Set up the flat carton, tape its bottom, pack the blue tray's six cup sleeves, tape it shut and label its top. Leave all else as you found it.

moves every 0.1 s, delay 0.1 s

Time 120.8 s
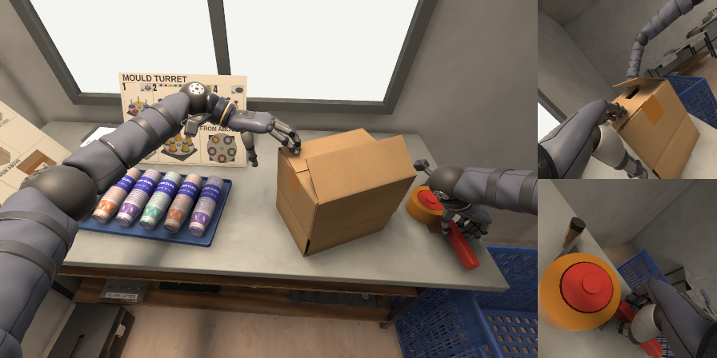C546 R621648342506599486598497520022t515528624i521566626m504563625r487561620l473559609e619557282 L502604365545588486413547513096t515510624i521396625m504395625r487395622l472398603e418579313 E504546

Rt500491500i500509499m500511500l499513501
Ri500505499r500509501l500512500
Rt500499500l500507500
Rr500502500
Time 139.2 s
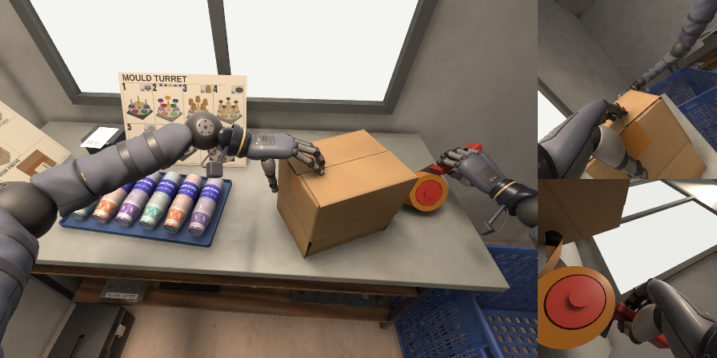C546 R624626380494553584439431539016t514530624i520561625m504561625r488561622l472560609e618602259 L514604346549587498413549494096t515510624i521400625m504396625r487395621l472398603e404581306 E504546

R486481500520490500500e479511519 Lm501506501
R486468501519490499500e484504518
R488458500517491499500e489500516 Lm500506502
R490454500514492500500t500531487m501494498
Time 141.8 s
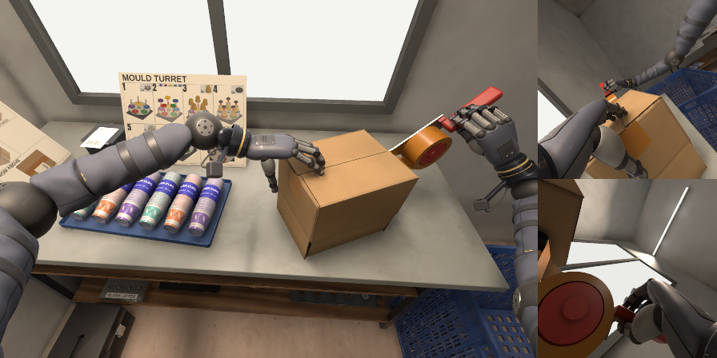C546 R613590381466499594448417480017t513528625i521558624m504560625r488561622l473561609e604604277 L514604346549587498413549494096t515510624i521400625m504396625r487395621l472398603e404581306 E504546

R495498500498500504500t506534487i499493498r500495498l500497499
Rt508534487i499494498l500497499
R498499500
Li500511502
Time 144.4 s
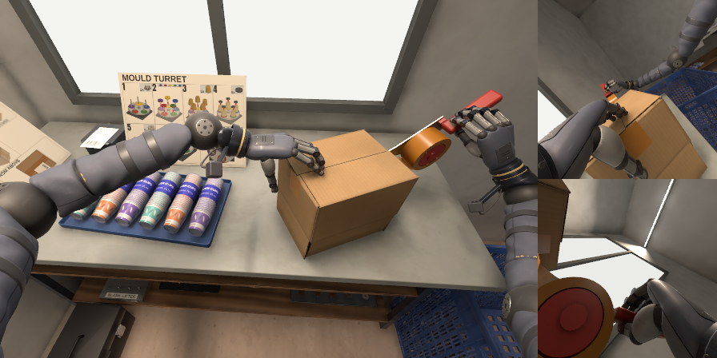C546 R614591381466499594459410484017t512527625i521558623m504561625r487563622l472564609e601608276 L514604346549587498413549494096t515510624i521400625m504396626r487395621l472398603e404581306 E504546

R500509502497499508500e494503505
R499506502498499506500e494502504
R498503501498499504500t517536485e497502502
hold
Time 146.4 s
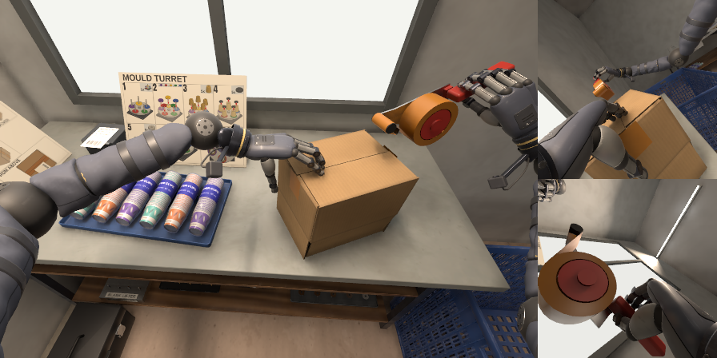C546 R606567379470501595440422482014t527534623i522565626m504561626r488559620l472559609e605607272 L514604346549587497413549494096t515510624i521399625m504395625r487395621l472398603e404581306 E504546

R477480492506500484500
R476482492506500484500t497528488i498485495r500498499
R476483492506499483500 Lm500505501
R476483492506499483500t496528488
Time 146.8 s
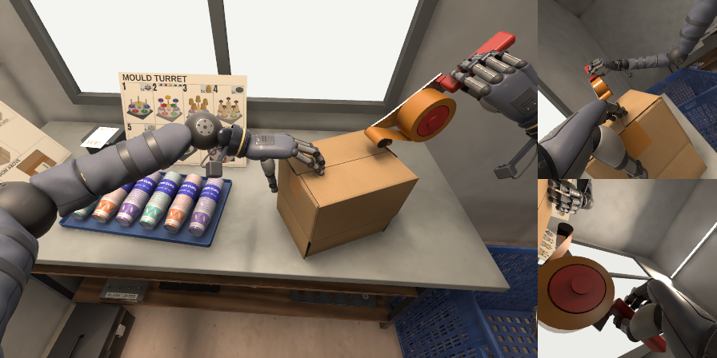C546 R596559375470500595422443476015t524532624i521563626m504561626r487559620l473558609e608606271 L514604346549587498413549494096t515510624i521399625m504395626r487395621l472398603e404581306 E504546

R475485491506500484500
R472489491507500484500t495528488e508494496
R472492490507500483500t494528488i500484494
R471494490506500483500
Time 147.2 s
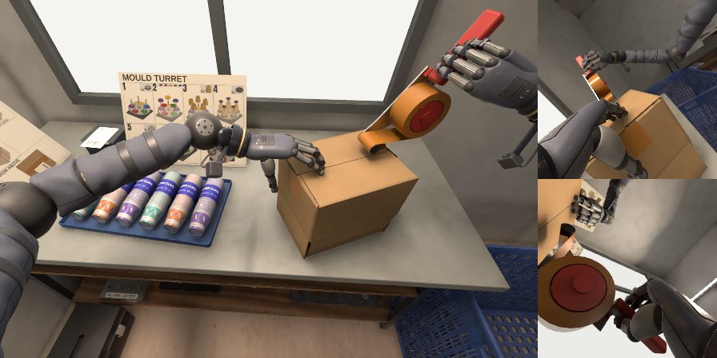C546 R584553371470499595410468471015t523533624i520564626m503561626r487559620l473558609e611603270 L514604346549587498413549494096t515510624i521400625m504395626r487395621l472398603e404581306 E504546

R471494490506500483500t493527488m501492496
R471495490506499483500 Lm500505500
R471498490506499483500t491527488
R471502490506500483500
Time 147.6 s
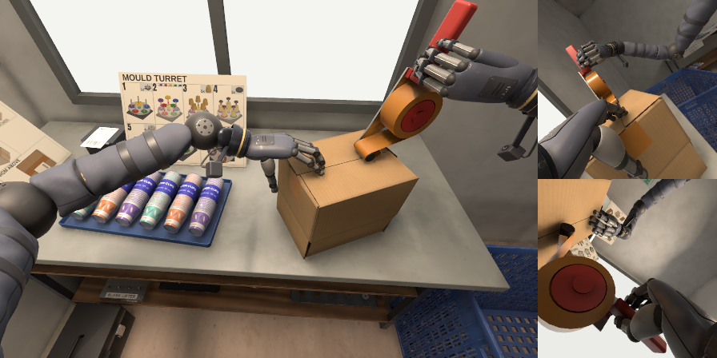C546 R571551366469498595405496469015t523533624i521564626m504562626r487560620l473558609e614600269 L514604346549587498413549494096t515510624i521399625m504395625r487395621l472398603e404581306 E504546

R471505490506500483500t490527488
R471508490506499483500
R473508491505499485500t489526489i501482494r500501501 Lm500505501
R475508493504500488500t488525489i501480493
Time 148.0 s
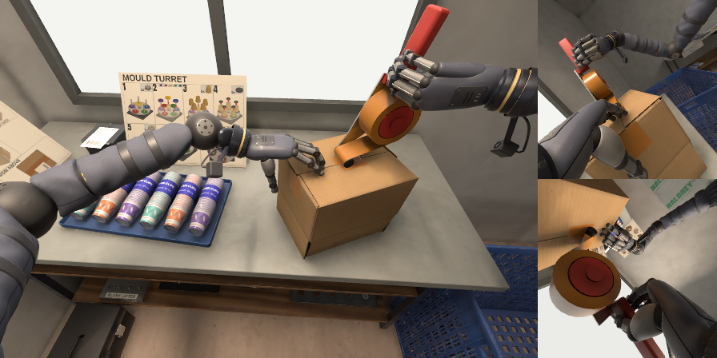C546 R558552361469496595407523470014t524534623i519566626m504560625r488558619l473558609e616597269 L514604346549587497413549494096t515510624i521399625m504395625r487395621l472398603e404581306 E504546

R477506493502500493500t486525489i501481494
R478504493
R478503494499499499500t484525489m501496499r500499500
R477505494t485526488i501479492m501496498 Lm500506501
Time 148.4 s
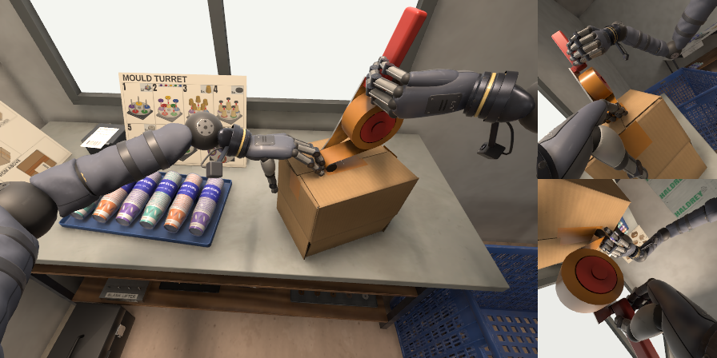C546 R548552357469495595409530472015t522533624i519566626m504559625r488559620l473558609e616597270 L514604346549587497413548494096t515510624i521399625m504395625r487396622l472398603e404581306 E504546

R479506495498499499500 Lm500506502r500498500
R483506496
R490507499t494528488i501481493m500493497r500499500
R496507501
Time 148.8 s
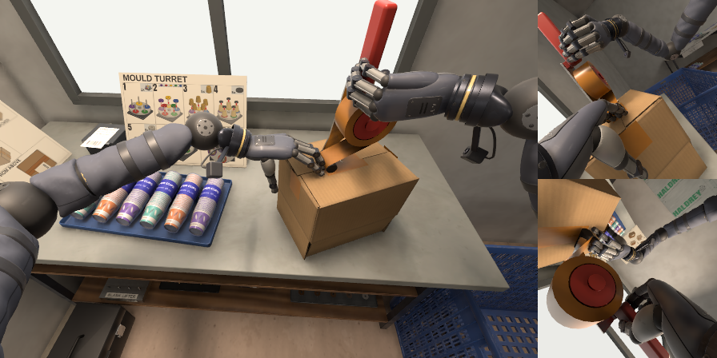C546 R540551354468495595409529471017t512531624i520565626m504562625r488558620l473558609e614597273 L514604346549587498413549494096t515510624i521399625m504395626r488396622l472398603e404581306 E504546

Li499511502r500498499
Rt498528489i500482494m501492497r500498499
R502507504498500500500
R509508506497500504500 Lm500506501
R515510508495500508500t500529489
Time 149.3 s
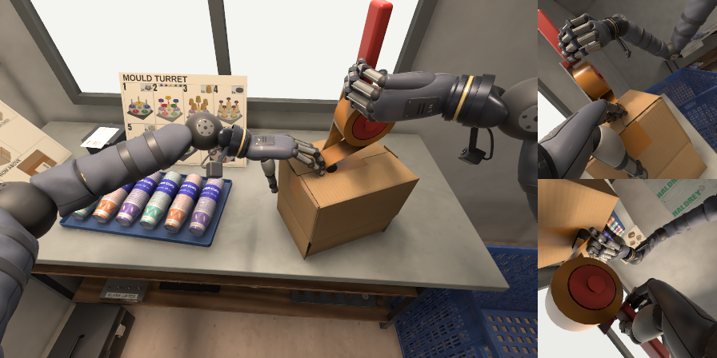C546 R539552354469495595409529471018t511531624i520565626m504561626r487558620l473558609e614597273 L514604346549587498413549495096t515510624i521399625m504395626r488395622l472398603e404581306 E504546

R520512510494499512500
R522513511493499514500
R521513512493500514500 Lr499499500
R519512511494500513500t501529489e498511489
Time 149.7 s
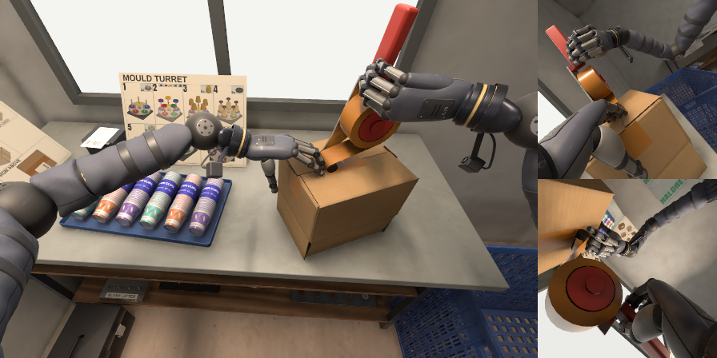C546 R547554357469496595405510469018t511530624i520565625m504561625r487558620l473558609e613602268 L514604346549587498413549494096t515510624i521400625m504396625r488395621l472398603e404581306 E504546

R516504509495500510500e500504494
R512496507497500506500e500499501 Lm500506500
R507494504499500503500e500498502
Rt502529489e501499501 Lr500501500
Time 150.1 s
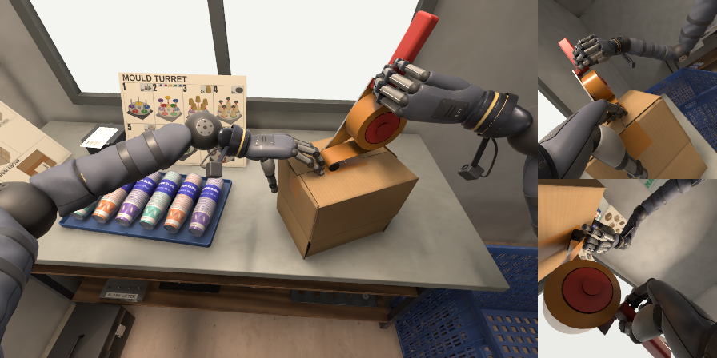C546 R554555359469498595405493469017t512531624i521564625m505561625r487559620l473558609e612605265 L514604346549587498413549494096t515510624i521400625m504396625r487394621l472398603e404581306 E504546

R501499501500501500500 Lm500506501
hold
R501499501500500499500t504529489
Lm500506502
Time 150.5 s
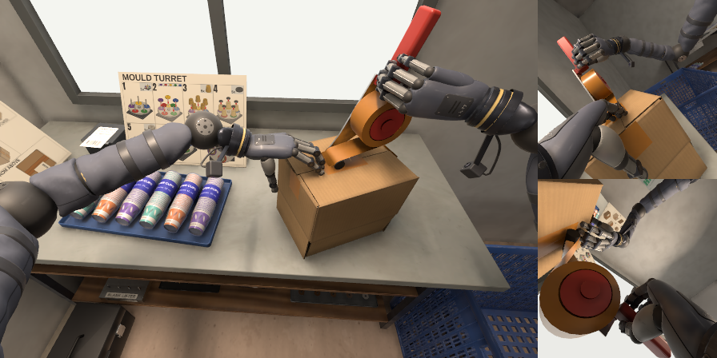C546 R554554359469498595405492469017t511531624i521564625m505561625r487559621l473558609e613604265 L514604346549587497413549494096t515510624i521400625m504396625r487395621l472398603e404581306 E504546

hold
R501500502500500501500
R505503504498500505500t505529488
R511507505496500510500
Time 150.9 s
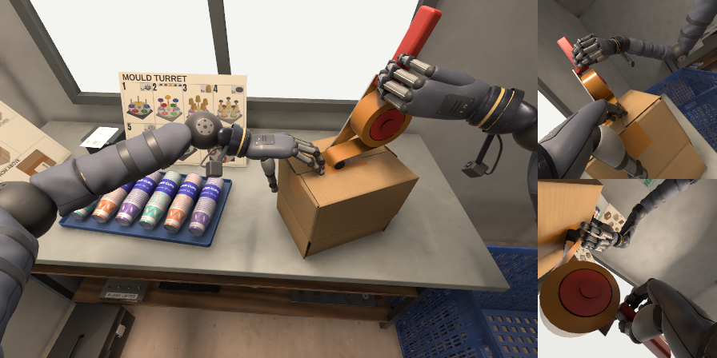C546 R555554359469498595405493469017t512531624i521564625m505561625r487559620l473558609e613604266 L514604346549587498413549494096t515510624i521400625m504396625r487395621l472398603e404581306 E504546

R515509506495500513500
R516509507495500515500
R516506507495500515500
R514504506495500514500
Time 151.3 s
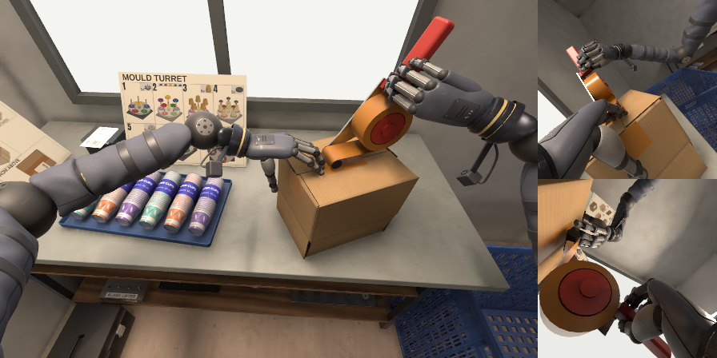C546 R560557362469498595408473470017t513531624i521564625m505561625r487559620l473558609e609610263 L514604346549587498413549494096t515510624i521400625m504396625r487395621l472398603e404581306 E504546

R511502505496501510500 Li500511502
R508502504497501507500t506529489m499492497
hold
hold
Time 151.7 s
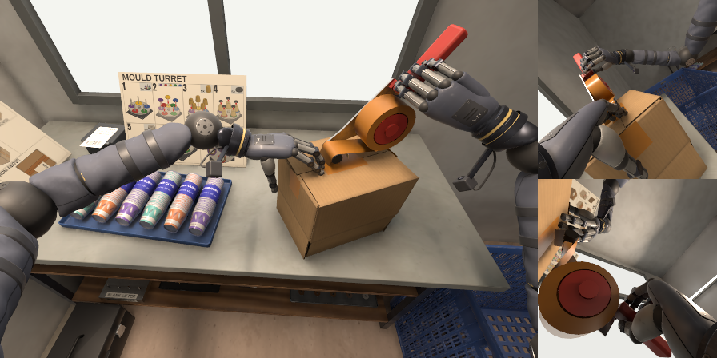C546 R566559363470499595414457473017t513531624i521564625m504561625r487559621l473558609e606613262 L514604346549587498413549494096t515510624i521400625m504396625r487395621l472398603e404581306 E504546

hold
L499500501
L498491504499501504500
L492488515499505504500i500509502
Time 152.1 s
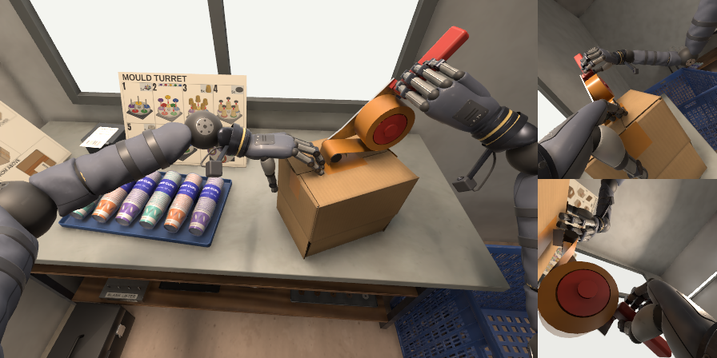C546 R566559363470499595414456473017t514531624i521564625m503561625r487559620l473558609e606613262 L514603346548588497413548494096t515510624i521401626m504397626r487395621l472398603e404580306 E504546

R498499499 L485489527499508503500m501499499
R490500494 L481491533499510502500i500493499m500495499
R483503489500499501500 L481494534499511502500i500488498m500495499e526490514
R480505488500499502500 L484500527499510502500i500488498e525490512
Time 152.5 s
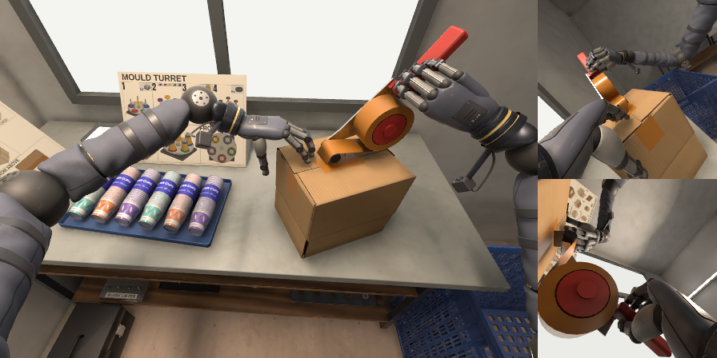C546 R564559363470499596414456473017t514531624i521563625m503561625r487559620l473558609e606614261 L508599356544589491411545503092t515510624i521408627m504399626r487395621l472398603e410578309 E504546

R480505488499500502500 L489505518500507501500e519494508
R480505489499500502500 L494511510i500498499m500499500
R483505491500500502500 L497515503
R490503495 L499516500500500501500
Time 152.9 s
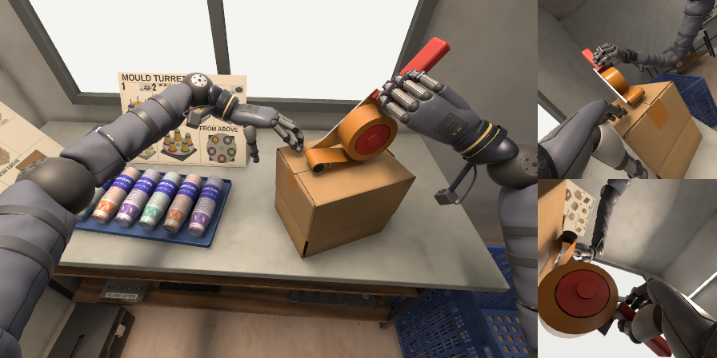C546 R556562358470499595415454473017t514531624i521563625m503561625r487559620l473558609e604617257 L503601364542590486411544512096t515510624i521398626m504396625r487395621l472398603e418576313 E504546

R497500499500500501500 L500514500
L501513499i500497499
Lm500504501r501500500
Rt506529489i499483494m501493498r501496499 L502511500m500506501
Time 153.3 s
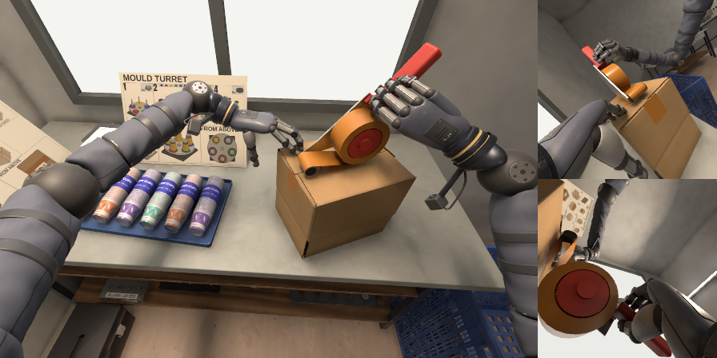C546 R553563357470499595416453473017t514531624i521563625m503561625r487559621l473558609e603619257 L503604365544589486412545513096t515510624i521396625m504392624r487394621l472398603e419578313 E504546

Lm499507502r500502501
Li500501500m499508502r500502501
Lm499509502
R502500501 Li500501500m499510502r500502501
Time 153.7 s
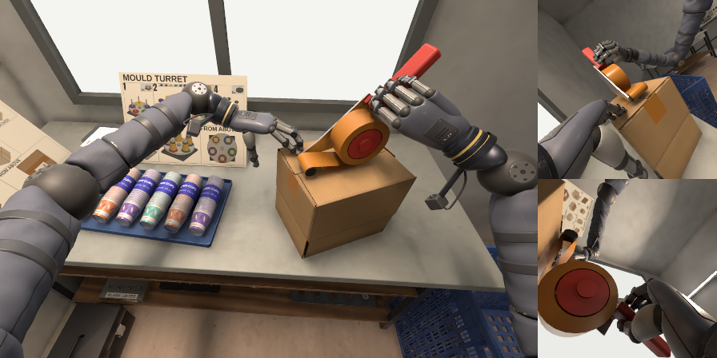C546 R553563357470499595416453473017t516531624i522563625m504561626r488558621l473558609e603619257 L503604365544589486412546513096t515511624i521395624m505391624r488394621l472398603e419579313 E504546

Li500501500r500502501
Lm499510503
L501511500m498511503r500502500
L501511500
Lm498512502
R497501500499500501500
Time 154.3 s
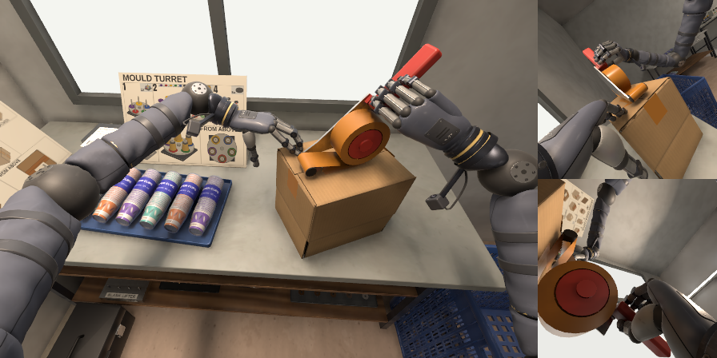C546 R553563357470499595416453473017t516531624i522563625m504561626r488558621l473558609e603619257 L503604365545588486412546513096t515510624i521397625m504393625r487396622l472398603e419579313 E504546

R491503497 Lm499513502
R486504495499500502500
R484504495
R485503495500500502500e500502496 Lm498514502
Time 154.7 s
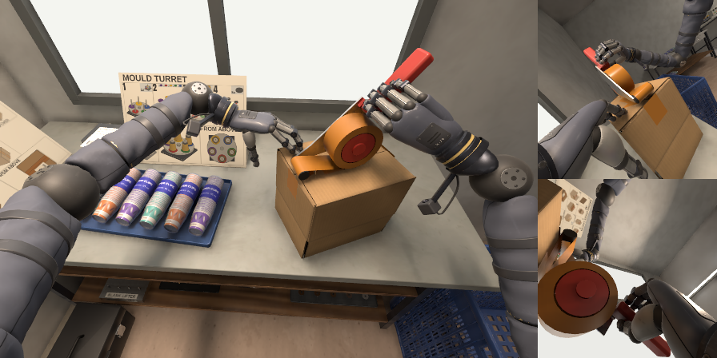C546 R549564355470499595416452474017t516531624i522563625m504561626r488558621l473558609e602620256 L503604365545588486412546513096t515510624i521397625m504393625r487396622l472398603e419579313 E504546

R488503496499500502500e500502496 Li500499499
R492502497e499502498 Li500499499m498515502
R497501500e499501499 Li500498499
Lm499515502r501500500
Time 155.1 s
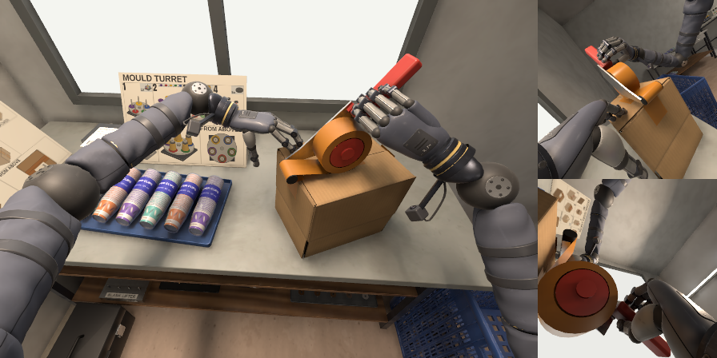C546 R544565353470500595417450474017t516531624i522563625m504561626r488558621l473558609e602620254 L503604365545588486412547513096t515510624i521397625m504393625r487396622l472398603e419579313 E504546

Li500497498m499516502r500499500
Li501496498
hold
Li501495498m499517502
R500500502
Li501495497m499518502
R500500502
R500500502 Li500495497m499518502
Li500497499m499519502
R501498503500499501500t504528489m500493496r500496498 Li499500500
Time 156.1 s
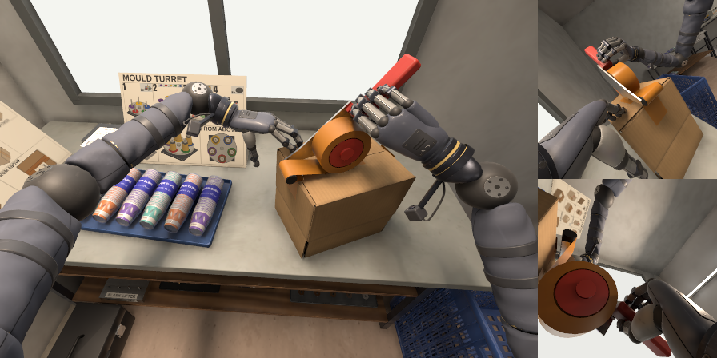C546 R544565353470500595417450474017t516530624i522563625m504561626r488558621l473558609e602620255 L503604365545588486412547513096t515510624i521395624m504394625r488395622l472398603e419579313 E504546

R507488510502496499500 Li500501500
R515478517504493497500 Li500502501m500520502
R529479520504493497500
R541486521503496497500
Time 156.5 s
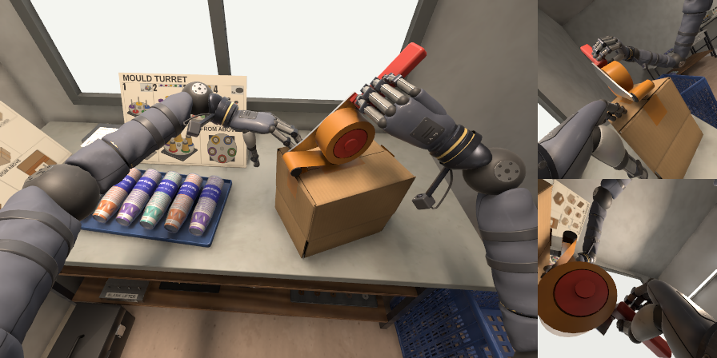C546 R546560356465497593418453467016t516530624i522563625m503560625r488558620l473558609e601618261 L503604365545588486412547513096t515511624i521395624m503394625r488395622l472398603e419579313 E504546

R550491522502499497500e511482515
R553494521501500497500 Lm500521502
R554496521501500497500 Li500501500
R553496521501500497500
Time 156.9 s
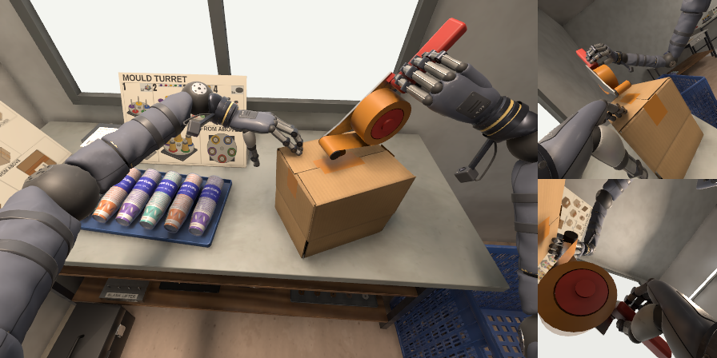C546 R567555365461496592417459462016t516530624i522563625m503560625r488557620l473558609e605611268 L503604365545588486412547513096t515511624i521395625m504394625r488395622l472398603e419579313 E504546

R553496522501501496500
R552498521500501497500t502528489i498483493m501494498e512470516 Lm499521502
R549506519500501498500e510472514
R544515517
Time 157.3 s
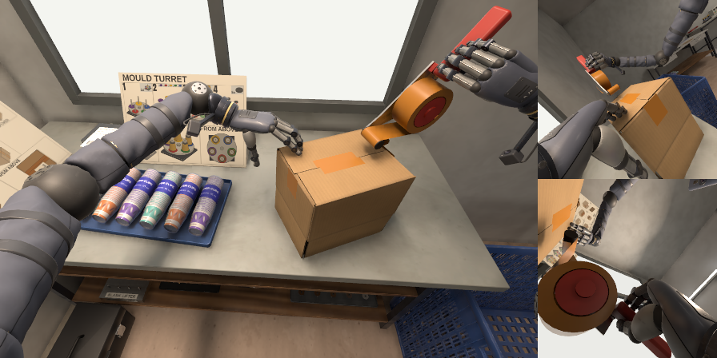C546 R590554373460496592415464462016t516530624i521563625m504560625r488557620l473558609e609599276 L503604365545588486412547513096t515511624i521396624m504395625r488395622l472398603e419579313 E504546

R535525515499501501500 Lm500522502
R526531513498501503500
R515534508497500505500
R507534504497500507500
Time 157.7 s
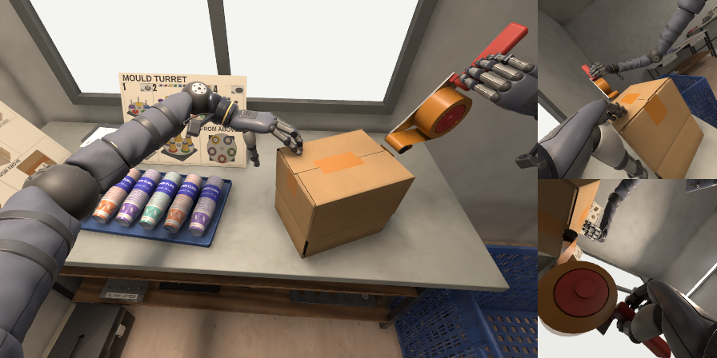C546 R606563379461496592416462462016t516530624i520562625m504560625r488558620l473558609e610592281 L503604365545588486413547513096t515511624i521396624m504395625r488395622l472398603e419579313 E504546

R502534503497501508500
R500531502496501508500
R500524502495501510500
R500519502495501513500
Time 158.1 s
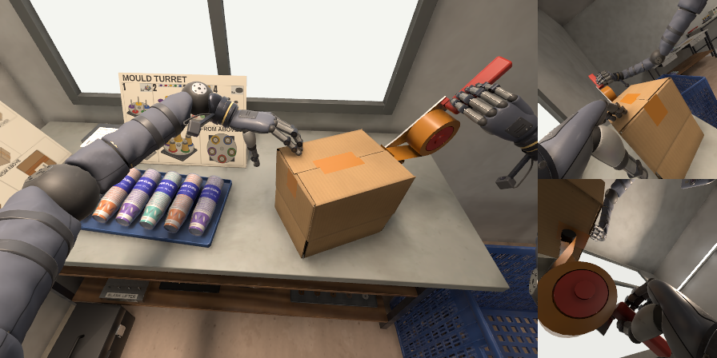C546 R608578380461496592420452464016t516530624i520562625m504560625r488558620l473558609e607597281 L503604365545588486413547513096t515511624i521396625m504395625r488395622l472398603e419579313 E504546

R502516502494501515500
R504514503492501516500
R506514503492502517500i500486495e497512495
R506514504492502517500 Lm499522502
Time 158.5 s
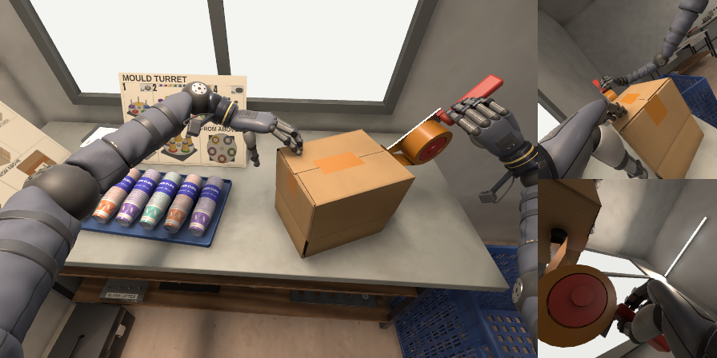C546 R609585380464496593432433471017t514529624i520560624m504560625r487559620l473558609e603602280 L503604365545588486413547513096t515511624i521396625m504395625r488395622l472398603e419579313 E504546

R505513504492502517500t506531489i500489496
R504512504492502517500
R504512503492501517500 Lm500522502
R503511503492501516500t509533488i499492497m500496499l500497499
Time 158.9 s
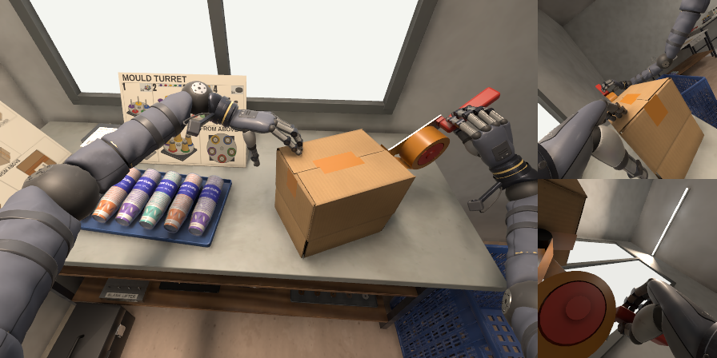C546 R612591382467499595451415482017t511527625i521558624m504559625r487560621l473560610e601607277 L503604365545588486413547513096t515511624i521396625m504395625r488395622l472398603e419579313 E504546

R502509503494501513500i499493498
R501506502496501509500t512534487i500494498
R499502501498500505500i500495498
R498500501t513535487
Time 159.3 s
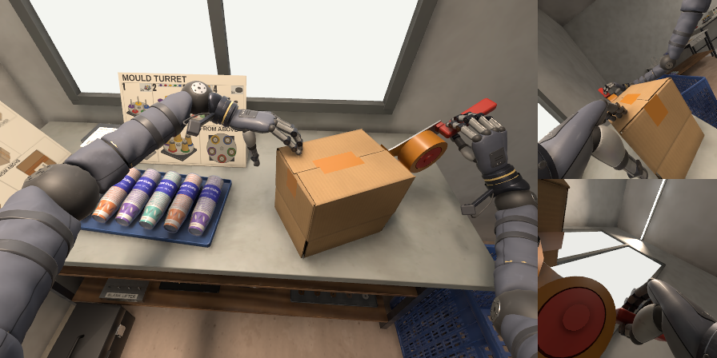C546 R614595382469501595467406490017t510526625i520556623m504559625r487560621l473561610e598611275 L503604365545588486413547513096t515511624i521396625m504396625r488395622l472398603e418579313 E504546

Rt514535487m500497499l499495499 Lm499522502
hold
R497498501t514535487
R497493501499500500500t515535487l499496499
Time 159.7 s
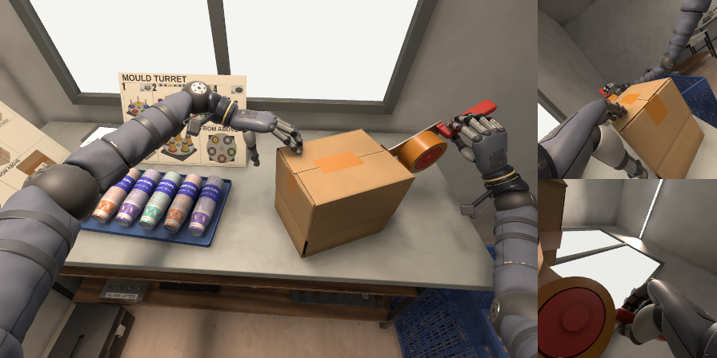C546 R614595382469501595468406490017t510526625i521556623m504559625r488560621l473561610e598611275 L503604365545588486413547513096t515511624i521396625m504396625r488395622l472398603e418579313 E504546

R496487500500500500500
R495484500501500499500i500496499
R495483500501500498500t515536486 Lm499521502
R495483500500500498500t515536486
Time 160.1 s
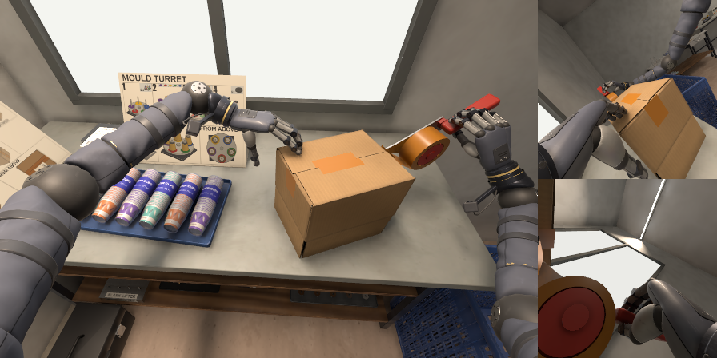C546 R613591382470501595465407490017t511526625i521556623m504559625r488560621l473561610e598612274 L503603365545588486413547513096t515511624i521396625m504396626r488395622l472398603e418579313 E504546

R494483500501499498500t515536486r501494497
R491482499502499494500t516536486e506498497
R487479498503499490500l498496499e507498495
R483477496505500487500r500495498e507498495
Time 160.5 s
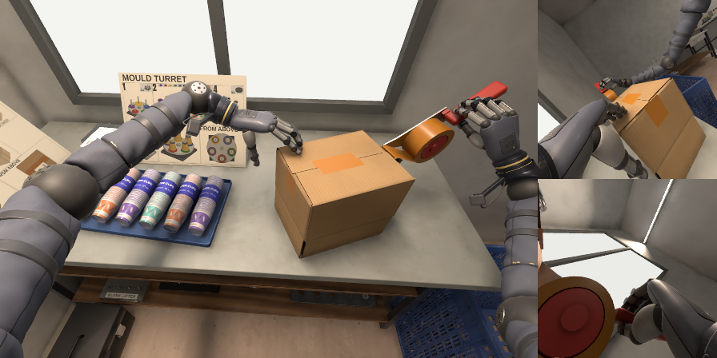C546 R612584381470500595458410488017t512526625i521556623m504559625r488560620l473561610e600611273 L503604365545588486413547513096t515511624i521396625m504396626r488395622l472398603e418579313 E504546

R480475496506499485500t517536486 Lm499520502
R479474495505499484500
R479474495505499484500
R476478493506499484500r500495498
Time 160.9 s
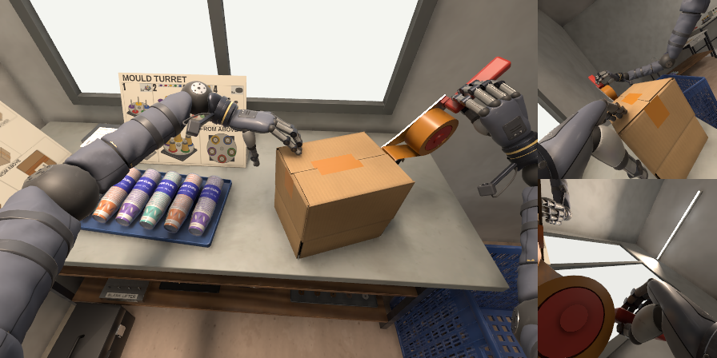C546 R605573379470500596438424481018t513525625i521556624m504559625r488561620l474561609e604609272 L503604365545588486413547513096t515511624i521396625m505396626r488395622l472398603e418579313 E504546

R473480492507499483500l497496499 Lm498519501
R472482492506499482500
R472482492506499482500i499497498
R472483491506499482500e510493496
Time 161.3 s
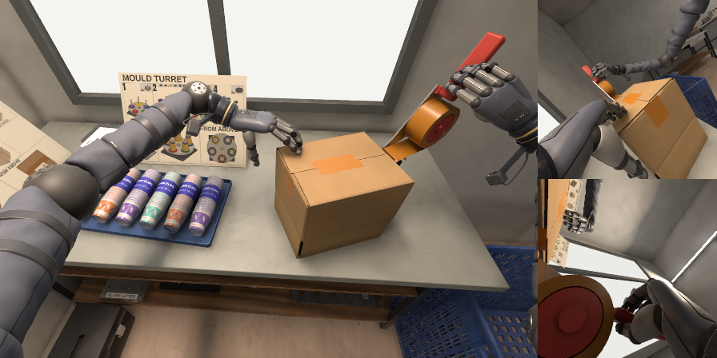C546 R595564375470498595420446474018t515525625i521557624m504560625r488561620l474561609e607607270 L503604365545588486413547513096t515511624i521396625m504396625r488395622l472398603e418579313 E504546

R472484491507499482500i499496499r500495498e511491496
R470488491507499482500t511536486 Lm498518501
R469492491506499483500
R468495491506499483500t509535486
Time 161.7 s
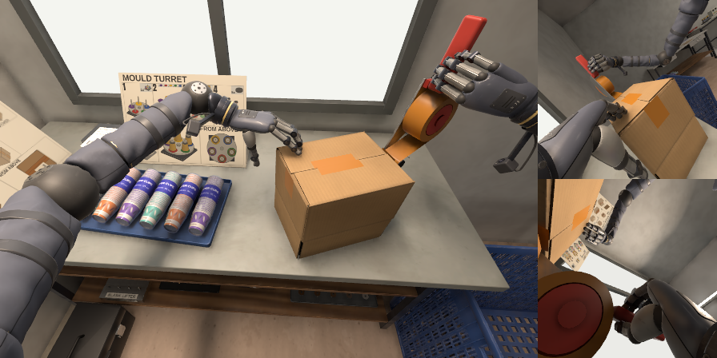C546 R583558371469497595408475469018t518526625i520558624m504560626r488561620l474560609e611603269 L503604365545588486413547513096t515511624i521396625m504397625r488395622l472398603e418579313 E504546

R469495491506500482500t508535486m500495498 Lm499518502
R470495491506500483500 Lm499517502
R472496491506499484500t507534486
R475498492504499486500i500494498
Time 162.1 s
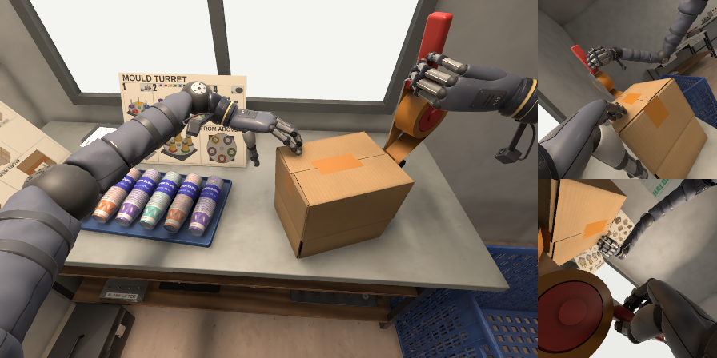C546 R571555366468497595405506468018t519527625i520559624m504561626r488561620l473560609e614600268 L503604365545588486413547513096t515511624i521396625m504396625r488395622l472398603e419579313 E504546

R478499494503500489500t506534487e506491500
R479499495504500490500
R480499494504500490500
R480500494503500491500t505533487l499497499
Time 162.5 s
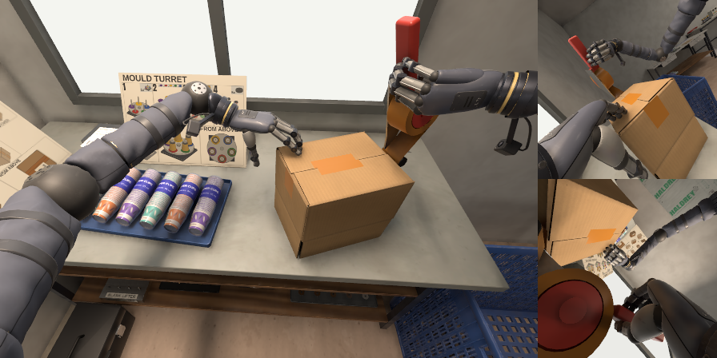C546 R561555363467497594409528469018t519527625i521559624m504561626r488561620l473560609e616596269 L503604365545588486413547513096t515511624i521396625m504396625r488395622l472398603e419579313 E504546

R481501495503500492500
R482501495502499494500t504533487
R485499496501500498500 Lm499517503
R495498500498500506500
